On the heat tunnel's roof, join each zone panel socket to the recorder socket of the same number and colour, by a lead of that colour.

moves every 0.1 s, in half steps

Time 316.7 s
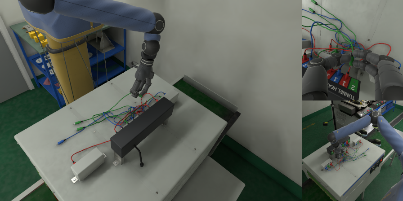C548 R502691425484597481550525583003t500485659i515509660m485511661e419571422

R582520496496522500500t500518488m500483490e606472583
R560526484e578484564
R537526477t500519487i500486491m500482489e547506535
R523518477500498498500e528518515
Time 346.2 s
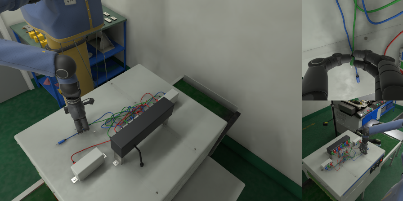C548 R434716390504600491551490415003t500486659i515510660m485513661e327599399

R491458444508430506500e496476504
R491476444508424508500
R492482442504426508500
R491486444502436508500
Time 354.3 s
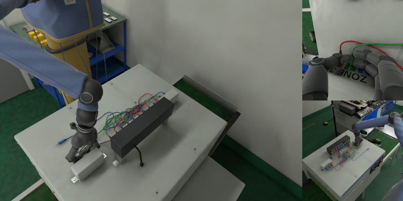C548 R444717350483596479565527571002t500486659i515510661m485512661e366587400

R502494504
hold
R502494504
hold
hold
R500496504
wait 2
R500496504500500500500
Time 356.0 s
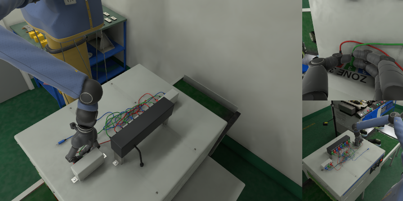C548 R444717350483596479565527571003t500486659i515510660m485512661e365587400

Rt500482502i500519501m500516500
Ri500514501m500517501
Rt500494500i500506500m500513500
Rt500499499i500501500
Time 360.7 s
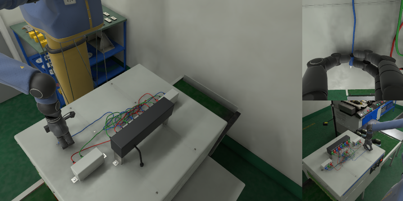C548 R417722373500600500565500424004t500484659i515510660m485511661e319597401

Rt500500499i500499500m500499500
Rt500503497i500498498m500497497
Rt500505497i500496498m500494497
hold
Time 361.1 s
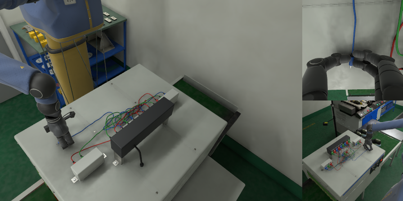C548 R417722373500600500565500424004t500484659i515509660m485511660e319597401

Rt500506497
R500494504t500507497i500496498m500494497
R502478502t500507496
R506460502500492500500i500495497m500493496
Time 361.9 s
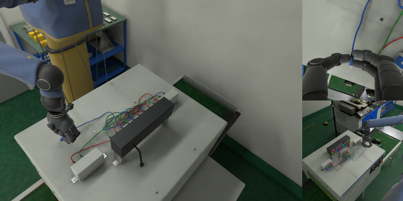C548 R421710372494600503590507458003t500484659i515508660m485511661e328589400

R546482497504406516500e602470493
R546488497502406516500t500510494i500493496m500490495e604466499
R546494497498408516500
R546498495496408516500
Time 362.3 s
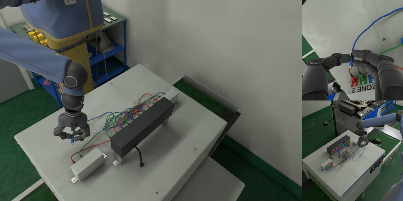C548 R432708370482598495593519531003t500484659i515508660m485511661e348582400

R550510493494408514500t500512493i500492495m500489494e584482506
R554520487492414512500
R547532479492444508500t500513492i500491494
R539540475496474502500i500490494m500488493
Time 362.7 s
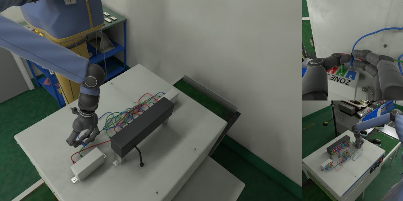C548 R442713366480596481565527571003t500484659i515508660m485511661e364579401

R527532477
R518514484t500514492m500487493
R510502494
R504496500t500515491i500489493m500486493
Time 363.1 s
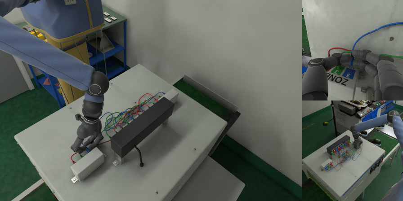C548 R446717362481596481564527572002t500485659i515508661m485511661e369583401

hold
R500496504t500516490i500488492m500485492
hold
Rt500517489i500487492m500484491
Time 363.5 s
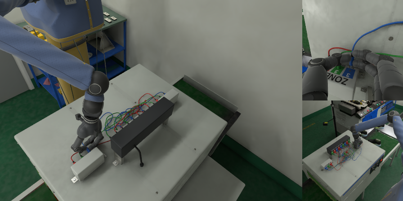C548 R446717362481596481564527572002t500485659i515508661m485511661e369583401

hold
Rt500518488i500486491m500483490
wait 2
Rt500519487i500485490m500482490
hold
Rt500520486m500481489
hold
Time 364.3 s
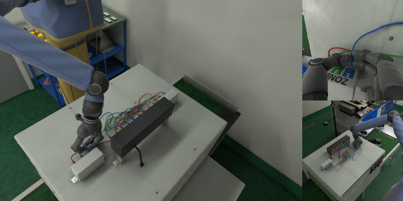C548 R446717362481596481564527572002t500485659i515508661m485511661e369583401

Rt500521486i500484489
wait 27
Rt500521485i500483489m500480488
hold
hold
hold
hold
hold
hold
hold
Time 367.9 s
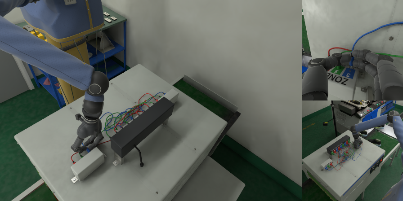C548 R446717362481596481564527572002t500485660i515507661m485511661e369583401

R502498500496500498500
R502500498492500494500
R504500496490500492500
R506496494
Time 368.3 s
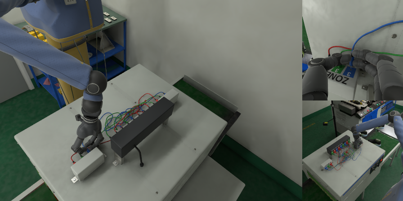C548 R447718361484596476565528570002t500485660i515507661m485511661e367583401

R508496496
R510496498
R508498496
R508496496
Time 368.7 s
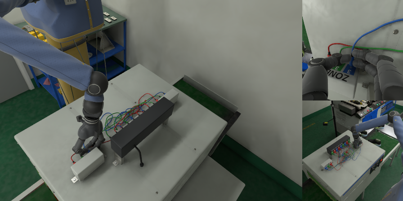C548 R448718359484596476565528570002t500485660i515507661m485511661e368583401

R508496496
R510496494
R510498494
R510496494e516502502
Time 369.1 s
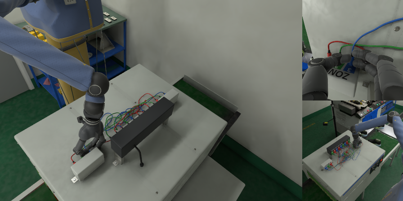C548 R449718358484596476565528570002t500485660i515507661m485511661e369584401

R512496492
R514496490
R512496492
R512496492
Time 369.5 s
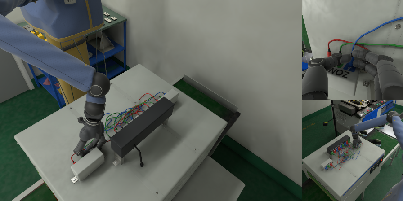C548 R450718357484596476565528570002t500485660i515507661m485511662e371583401

hold
R508496496
R506498498
R504498500
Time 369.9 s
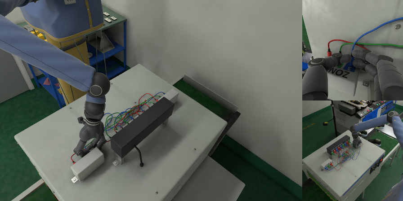C548 R450718357484596476565528570002t500485660i515507661m485511662e371583401

R502496502
hold
R502496504
hold
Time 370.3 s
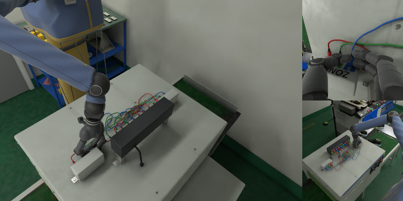C548 R450718357484596476565528570002t500485660i515507661m485511662e370583401

hold
R500496504
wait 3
Rt500520486i500485489m500481489
Rt500509492i500497494m500493494
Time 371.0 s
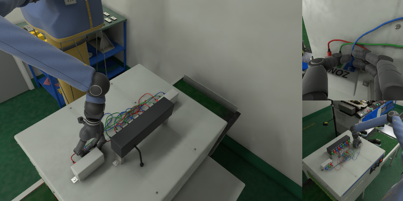C548 R450718357485596476565528570002t500485660i515507661m485511662e370583401

Rt500494497i500513498m500509497
Rt500485501i500520499m500517499
Rt500482503i500521501m500517500
Rt500489502i500512501
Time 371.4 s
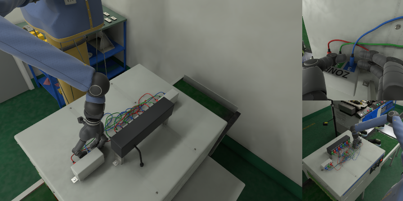C548 R450718357485596476565528570033t500471660i515527660m485526660e370583401

hold
Rt500500499m500501500
Rt500501499
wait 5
R500490504
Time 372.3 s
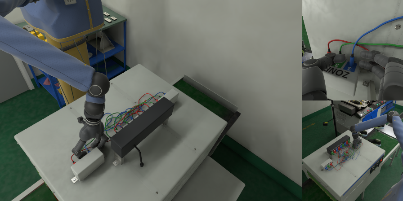C548 R450718357485596476565528570036t500470659i515529660m485529660e370583401

R498474506
R492452506502500498500
R480426509504500498500
R460412509508500496500e438464504
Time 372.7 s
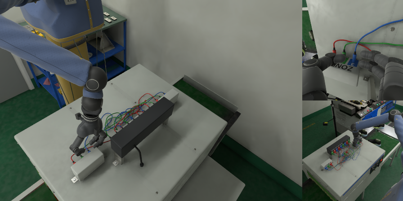C548 R449711358485596477565527571036t500470659i515529660m485529660e365579401

R442410508512502492500e412466504
R424420508518502490500e392480503
R412426506520500487500
R408436504520500487500
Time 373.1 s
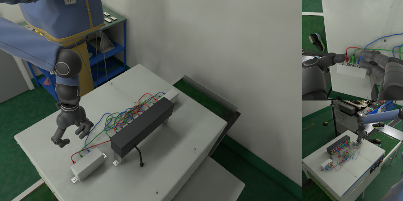C548 R434692359493599487567514573036t500470659i515529660m485529660e341573403

R406442504520502489500
R416450506518502492500
R430458506512500496500e428504514
R448468505508500498500
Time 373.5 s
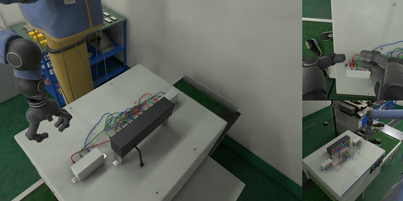C548 R416682360500600498568501573036t500470659i515529660m485529660e319574406

R466476507
R478484505
R488492504
R494496504
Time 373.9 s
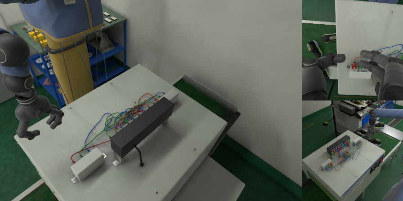C548 R411679360501600500568499573036t500470659i515529660m485529660e314574407

hold
hold
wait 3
R502496504
hold
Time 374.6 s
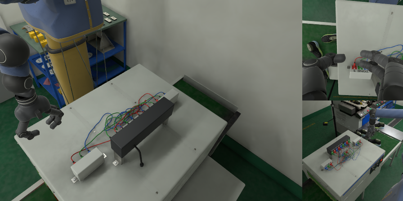C548 R411679360500600500568500573036t500470659i515529660m485529660e314574407

hold
hold
hold
hold
